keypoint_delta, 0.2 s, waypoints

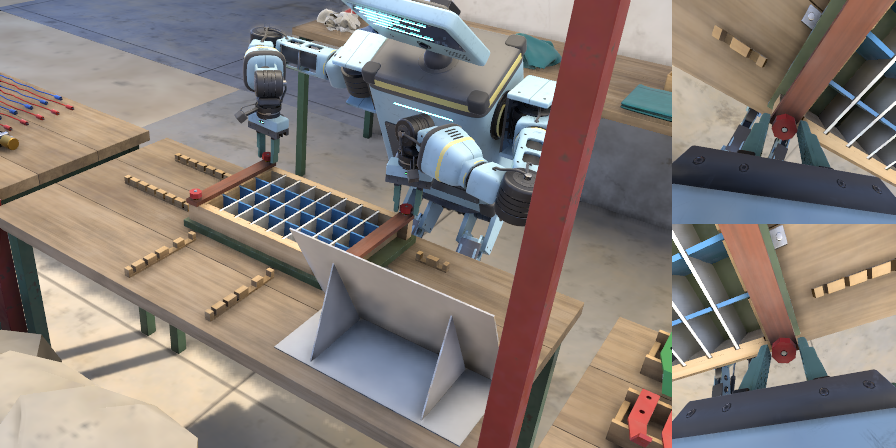R -140 879 1828, 0 100 0, -75 0 66, 39. L 222 879 1570, 1 100 1, -96 0 28, 39. Base. Camera 960, 3 51 86, 100 -5 0

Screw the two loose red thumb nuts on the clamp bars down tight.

R499501499514500523489500477 L500500501499500472502500524 B500500500
